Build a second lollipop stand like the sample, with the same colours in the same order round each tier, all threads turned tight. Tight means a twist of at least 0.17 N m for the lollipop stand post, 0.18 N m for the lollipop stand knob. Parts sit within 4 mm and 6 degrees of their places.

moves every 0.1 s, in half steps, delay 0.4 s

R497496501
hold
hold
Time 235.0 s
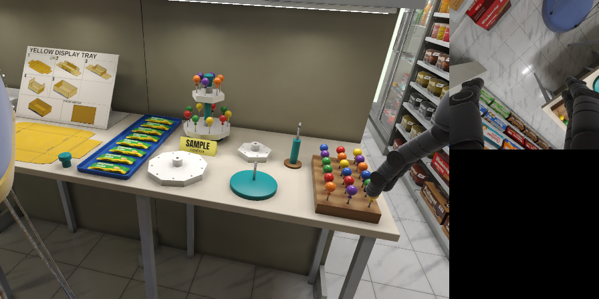C528 R572561319500600499448500585152t500408677i515590678m485590678e533424231

R496498501
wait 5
R496498501t500501500i500499500m500499500
R485508499t500509500i500491500m500491500
R472522497t500512500i500488500m500488500
R456538493t500511499i500489499m500489499
R441550492t500508499i500490499m500490499
R429562490t500506500i500489500m500489500
R424568488t500506500i500488500m500488500
R422570488t500506500i500488500m500488500
R424570488503500499500t500507500i500488500m500488500
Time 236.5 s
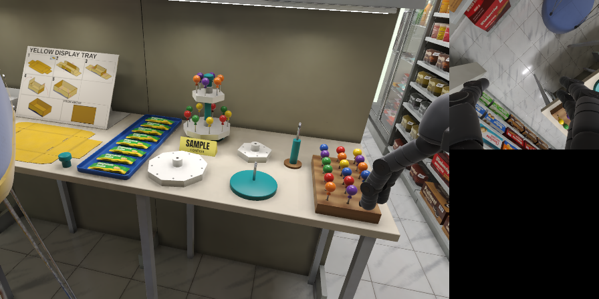C528 R567566318500600499448501585135t500420677i515578678m485578678e533426230

R429564490t500508500i500488500m500488500e512550485
R437554491t500509500i500488500m500488500e511542491
R453538494t500509500i500488500m500488500e508534494
R470524496t500509500i500488500m500488500
R482510498t500510500i500488500m500488500
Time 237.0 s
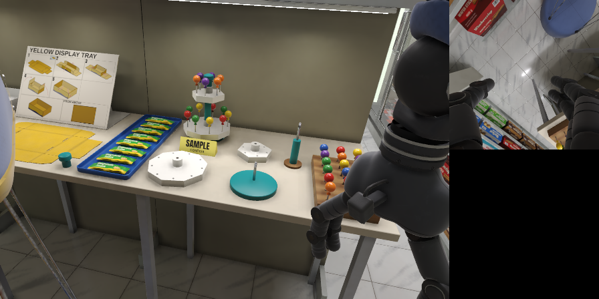C528 R548585315500600499448501585107t500431677i515560678m485560678e536435228

R490504499t500510500i500488500m500488500
Rt500511500i500495500m500495500
R497498501t500512500i500495500m500495500
Rt500512500
Rt500503500i500499500m500499500
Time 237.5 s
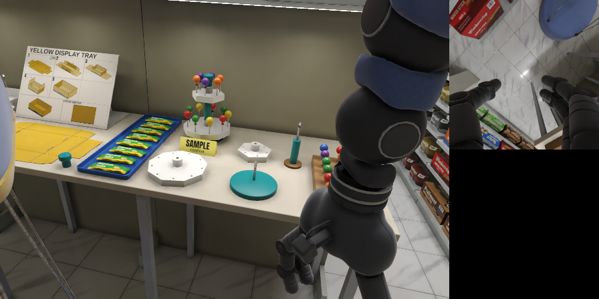C528 R538594313500600500448500585074t500445677i515541678m485541678e539442228

Rt500507499i500493499m500493499
Rt500504500i500499500m500499500
Rt500508499i500495499m500495499
Rt500517495i500489497m500489497
R495496502t500501500i500502500m500502500
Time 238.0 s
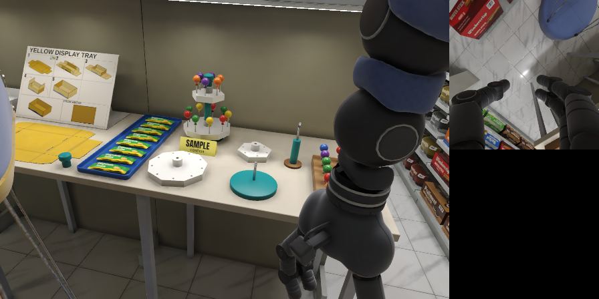C528 R538595313500600500448500585050t500461677i515534678m485534678e539442228

hold
R495496502
R496496501i500503501m500503501
hold
hold
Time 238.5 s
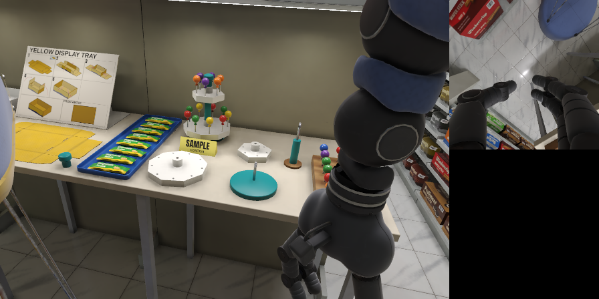C528 R538595313500600500448500585028t500474674i515525676m485525676e539442228

B500500502
B499500508
B498500516
B498499524
B497499532
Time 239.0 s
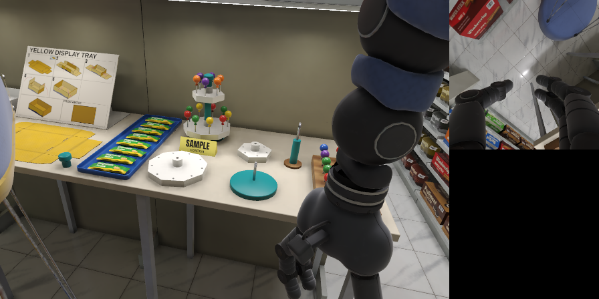C528 R537594313500600500448500585043t500467676i515533678m485533678e539442228

B496499541
B496499548
B495498555
B494498562
B494498568
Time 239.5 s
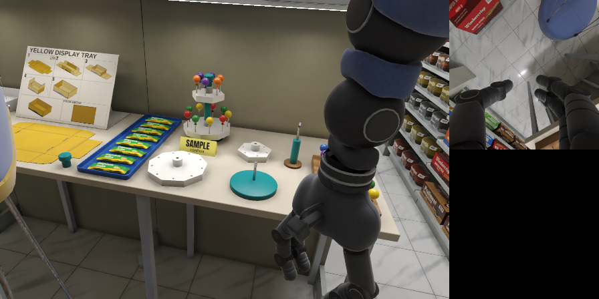C528 R538594324500600500442500581043t500467676i515533678m485533678e546442238

B494498572
B493498577
B493498580
B493498582
B493498584
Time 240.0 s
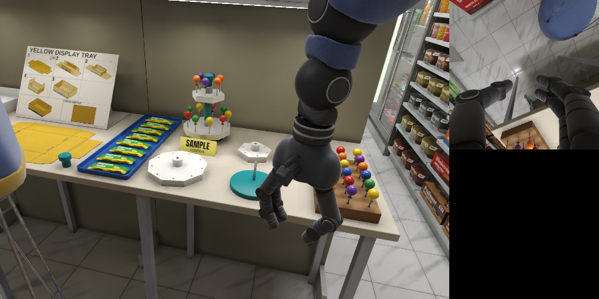C528 R536594355500600500426500567043t500467676i515533678m485533678e561442273

B492498585
B492498584
B492497584
B493497581
B493498579
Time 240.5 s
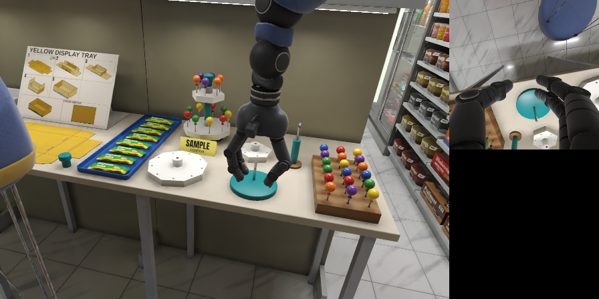C528 R522594397500600500410500543043t500467676i515533678m485533678e570442327

B493498574
B494498570
B495498564
B495499558
B495499552
